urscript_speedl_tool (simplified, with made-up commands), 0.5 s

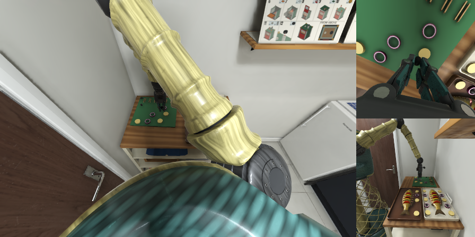R -126 677 665, -1 100 1, 99 1 14, 15. Base. Head -40 51. Camera 790, 0 77 64, 100 0 0

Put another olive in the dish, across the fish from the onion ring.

speedl(in_tool([-0.159, 0.176, -0.001, 0.00, 0.01, 1.29]), a=5)
rq_move(226)
set_base([0.000, 0.000, 0.000])
set_head([0.00, 0.00])
